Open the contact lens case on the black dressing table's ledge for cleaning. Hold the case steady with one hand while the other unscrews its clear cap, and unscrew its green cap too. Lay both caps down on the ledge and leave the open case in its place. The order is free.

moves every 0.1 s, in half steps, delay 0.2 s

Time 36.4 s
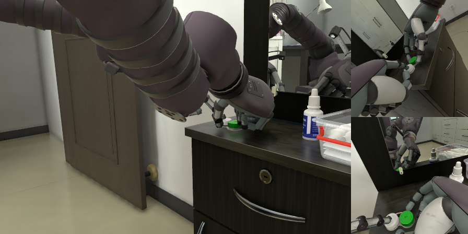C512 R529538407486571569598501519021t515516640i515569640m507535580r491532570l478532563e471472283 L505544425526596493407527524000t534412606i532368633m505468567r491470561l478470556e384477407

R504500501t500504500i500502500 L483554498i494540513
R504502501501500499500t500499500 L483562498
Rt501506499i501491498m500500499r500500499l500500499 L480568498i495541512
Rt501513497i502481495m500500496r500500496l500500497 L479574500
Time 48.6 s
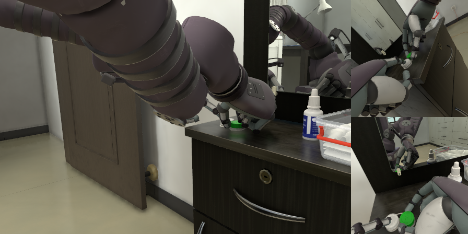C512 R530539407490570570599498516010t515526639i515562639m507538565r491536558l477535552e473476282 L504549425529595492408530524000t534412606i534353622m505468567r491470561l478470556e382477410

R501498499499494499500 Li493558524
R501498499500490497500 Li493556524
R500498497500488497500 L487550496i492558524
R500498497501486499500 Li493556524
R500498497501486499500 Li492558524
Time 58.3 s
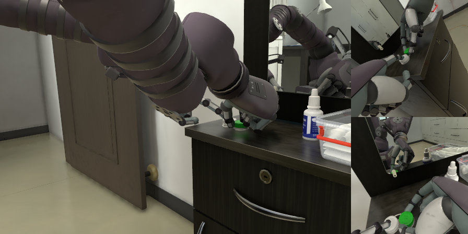C512 R533538407492571570600502509009t513525639i515562640m507537566r491535559l477535552e472473284 L502549426520598495405520523000t534412606i537343612m505468567r491470561l478470556e385478406

Li492566534
Li492567534
Li492566534
Li492567534
Li493566534
R499500501500498497500t508539483r500500499 Li492567534
R497500500501486487500 Li493566534
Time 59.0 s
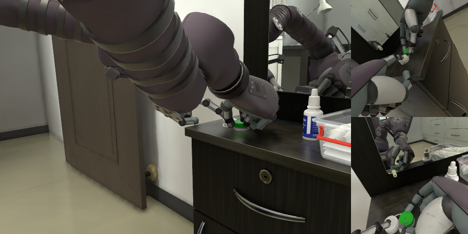C512 R533538407492571570600502509010t513525639i515563640m507537566r491536558l477536552e472473284 L502549426519598495405520523000t534412606i535343612m505468567r491470561l478470556e385478406

R494502500502474477500e512562463 L484552491i492567534
R494502500503466470500e516590452 L485554492i493566534
R494502497505462467500e514606448 Li492567534
R494502497505460464500t503537485i507454475e510606453 L487554494i493566534
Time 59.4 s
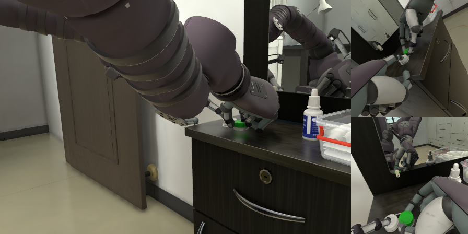C512 R532539407492571570598495517009t516527638i514564640m507537566r491536557l477536552e473476282 L502549426519598495405520523000t534412606i535343612m505468567r491470561l478470556e385478406

R493500499505462467500 Li492567534
R494500500506474476500t499535486i508452474 Li492566534
R497498500504486487500 Li491567534
R497498500503494494500t497532486i509451473 Li491565534
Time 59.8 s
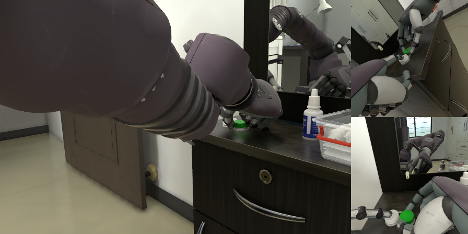C512 R532539406490571570591477536007t521530638i514566640m507537566r491536557l477536552e475492275 L503549427520598495405521524000t534412606i537344612m505468567r491470561l478470556e386479406

L484552491i490567534
Rt496532487i509451473 Li490565534
Li490567534
R497498500501492493500t495532487e500514494 L484552494i490565534
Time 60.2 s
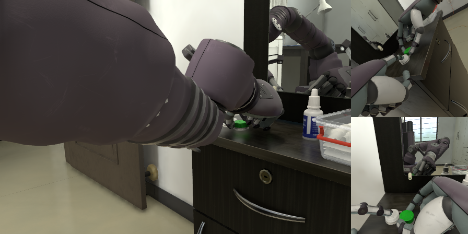C512 R532539406490571570588474539006t521530638i513566640m507537566r491536557l477536552e475496274 L503549427520598495405521524000t534412606i536344612m505468567r491470561l478470556e386480406

R496498499502480486500 Li490567534
R496500496505468477500t494532486i509450472 L484552497i491565534
R494500495506462473500 Li490567534
R495500493506458470500t492530487 L484552497i490565534
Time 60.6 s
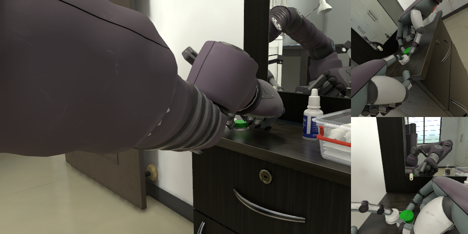C512 R531539406489571570583469545006t522531638i513566640m507537566r491536557l477536552e475497273 L503549427520598495405521525000t534412606i536344612m505468567r491470561l478470556e386480406

R495502493506458470500e502496504 L484552497i489566534
R497502494504466474500t490528488i509448471 Li489565534
R508510488502480486500t503530486i506461479 L483552501i488567534
R508512488 Li487566535
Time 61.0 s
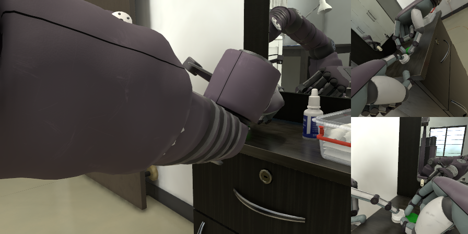C512 R530538407484570569565455561000t516538636i516555637m507537566r491536557l477536552e476499274 L503549427519598495405520525000t534412606i538343611m505468567r491470561l478470556e386481406

R508510491499498499500t506530486i504472484 Li487568536
Rt506531485i505470483 Li488567536
Rt501499503i498507505m500498514r500496513l501496511 Lt501500501i490569536
Rt501499503i499504504 Li492567537
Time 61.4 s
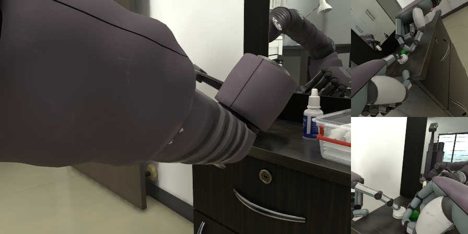C512 R530539405483570569561452563000t514538636i517546636m507537566r491536557l477536552e476497274 L503550427519598495405519525000t534411605i533341609m505468567r491470561l478470556e387481405

Rt501500503i499502503 Li493569536
Ri499498501 L481550497i494568536
R499500501500500500500i500496501 L500500500500500500500t500501501i495569536
Rt500507498i501492497 L500500500i495568537
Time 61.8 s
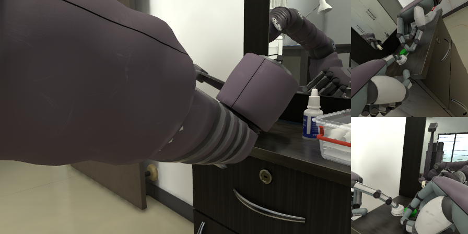C512 R531539405483570569561452563000t515539639i515550641m507535580r491532570l478532562e476497274 L503550427519598495405519524000t535411605i531341609m505468567r491470561l478470556e387481405

Rt502524490i504476486m500500497r500501497l500501497 Li496566534
Rt505539480i508462474m500500496r500500496 Lt499500500i496556523
Rt506541476i508461471m500500496r500500496l500500497
Rt506538478i507464474m500500496r500501496l500501497
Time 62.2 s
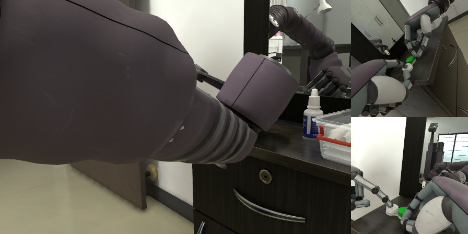C512 R530539405483570569561452563000t515539639i517547640m507535577r491533567l478533560e475497274 L505544428527596493407528523000t535412606i530368633m505468567r491470561l478470556e384479408

Rt506530484i506470481m500500496r500501496l500501497
Rt506521489i505477486m500500496l500501497
R500500500t505513493i504484491m500500496r500501497l500501497 Li497538510
Rt504506497i503492496m500500496r500501497l500501497
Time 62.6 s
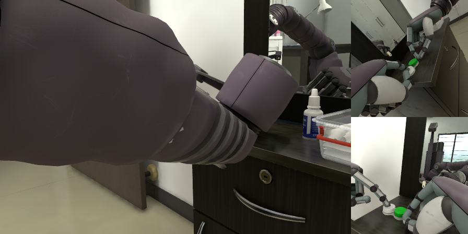C512 R530539405483570569561452563000t512541638i515548640m507535573r491534563l478533557e476497274 L505544428528596493407529523000t534412606i531373635m505468567r491470561l478470556e384478408

Rt502498500i500501501m500500496r500501497l500501497
Rt500498500i496503501m500501496r500501497l500501497 L486548495
Rt500492501i497509503m500501502r500500502l500499502
Rt500491501i499505502m500499509r500498507l500498507
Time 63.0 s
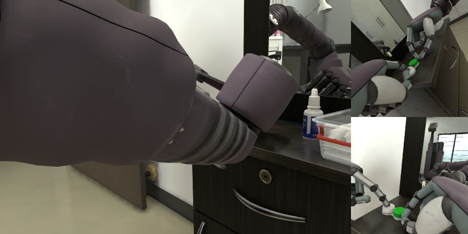C512 R531539405483570569561452563000t514537638i517549640m507536567r491535559l478535553e475497274 L505544428528596493407529522000t534412606i531374636m505468567r491470561l478470556e384478408

R499498501496504499500t500475501i499522502m500499509
R499494501489512501500t500462500i499537500r500499507l500499506 L487548494
R497488500482520502500t499447498i499550497m500500503r500499505l500499504 L487548494
R499488499473530503500t499438494i500543497m499500504
